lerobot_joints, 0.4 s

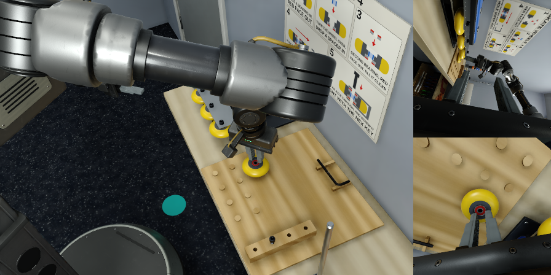R joints 57 64 -101 104 -45 -26 118, 380 -434 790, 12 1 -99, -5 100 0, 13. L joints 16 21 -50 83 -34 25 105, 409 -40 882, 13 -99 0, 0 0 100, 46. Torso joints 839. Camera -185 -747 1605, 52 43 -74, 51 -85 -13
{"right_j1.pos": 56.6, "right_j2.pos": 64.1, "right_j3.pos": -101.2, "right_j4.pos": 103.9, "right_j5.pos": -45.0, "right_j6.pos": -26.0, "right_j7.pos": 117.7, "right_grip.pos": 12, "left_j1.pos": 16.5, "left_j2.pos": 21.4, "left_j3.pos": -49.9, "left_j4.pos": 83.5, "left_j5.pos": -34.1, "left_j6.pos": 24.6, "left_j7.pos": 105.2, "left_grip.pos": 42, "t1.pos": 839.4}

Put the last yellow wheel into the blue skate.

{"right_j1.pos": 59.3, "right_j2.pos": 61.6, "right_j3.pos": -100.7, "right_j4.pos": 100.8, "right_j5.pos": -54.2, "right_j6.pos": -20.6, "right_j7.pos": 121.7, "right_grip.pos": 75, "left_j1.pos": 16.4, "left_j2.pos": 21.5, "left_j3.pos": -49.9, "left_j4.pos": 83.6, "left_j5.pos": -34.1, "left_j6.pos": 24.5, "left_j7.pos": 105.2, "left_grip.pos": 42, "t1.pos": 839.6}
